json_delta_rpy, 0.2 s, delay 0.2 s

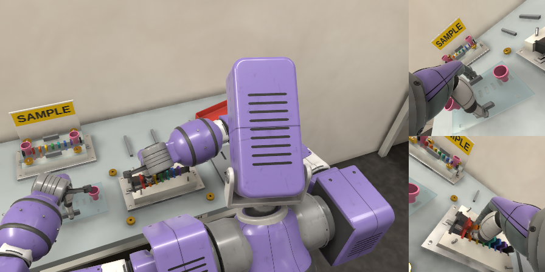R 500 151 60, 3 -1 -100, 100 -4 3, 4, tips 16 33 124, 16 59 126, 7 45 62, -10 43 56. L 498 390 43, 0 0 -100, -100 0 0, 82, tips 14 1 124, 24 -96 125, 7 -96 125, -10 -43 56. Camera -231 289 953, 65 -29 -70, -37 -93 4

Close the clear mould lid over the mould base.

{"right": {"grip": 0.06, "thumb": {"thumb_x": -0.5, "thumb_y": -3.0, "thumb_z": 0.5}, "index": {"index_x": -0.4, "index_y": 5.2, "index_z": 1.0}}, "left": {"position": {"x": 0.1, "y": 0.1, "z": 0.9}, "grip": 0.70, "thumb": {"thumb_x": 1.5, "thumb_y": 0.0, "thumb_z": 0.0}, "index": {"index_x": -1.0, "index_y": 0.1, "index_z": 0.0}}}
